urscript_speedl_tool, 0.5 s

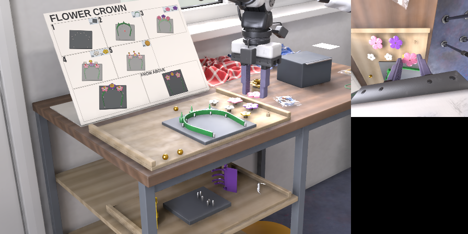R 178 391 1158, -1 100 0, 76 1 -65, 39. Camera 469, -1 36 93, 100 4 0

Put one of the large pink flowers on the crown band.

speedl(in_tool([-0.176, -0.143, 0.001, -0.01, 0.00, 0.29]), a=5)
rq_move(176)
